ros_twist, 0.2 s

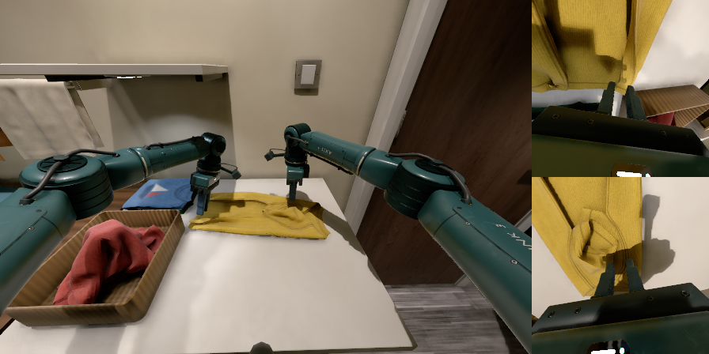R 606 -102 61, -2 0 -100, 99 -14 -2, 21. L 551 191 49, -30 23 -93, -94 8 32, 20. Base. Head -1 31. Camera 120 -2 430, 85 -2 -52, -2 -100 0

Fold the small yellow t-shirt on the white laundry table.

right_twist: {linear: {x: -0.072, y: -0.040, z: 0.087}, angular: {x: -0.05, y: -0.31, z: -0.30}}
right_gripper: {position: 0.025}
left_twist: {linear: {x: -0.006, y: -0.033, z: 0.083}, angular: {x: -0.23, y: -0.43, z: -0.18}}
left_gripper: {position: 0.024}
cmd_vel: {linear: {x: 0.000, y: 0.000}, angular: {z: 0.00}}
head: {pan: 0.00, tilt: 0.00}
